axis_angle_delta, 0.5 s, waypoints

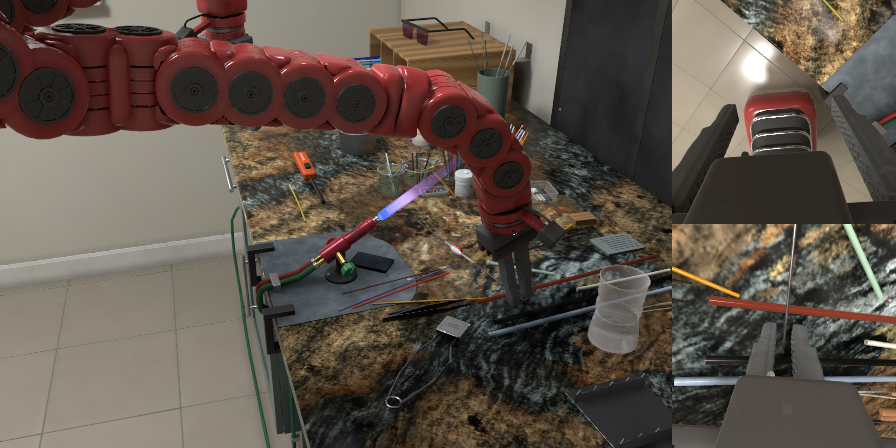R 622 -582 18, 23 -15 -96, 81 -51 27, 12. L 624 -73 199, 0 0 -100, 0 -100 0, 80. Camera -214 -796 597, 74 47 -48, 52 -85 -3

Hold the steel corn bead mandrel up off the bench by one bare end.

right position: 0.0 -0.1 -0.3; rotation: 0.69 0.72 0.08 0.2; gripper: 0.7
left position: 0.0 0.0 0.0
